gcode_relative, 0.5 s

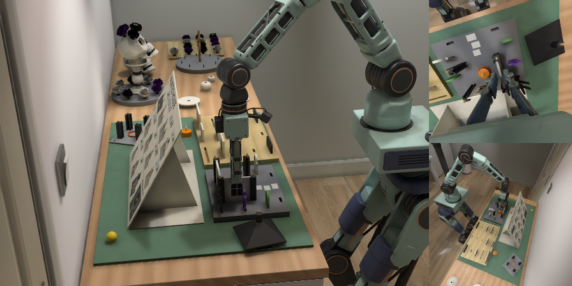R 489 169 108, 0 1 -100, -2 100 1, 18. Base. Camera 637 1653 918, -6 -90 -43, -100 8 -4

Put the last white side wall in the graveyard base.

G91 G1 X1.4 Y-49.5 Z31.6 A-0.3 B0.0 C-15.9 S18.0
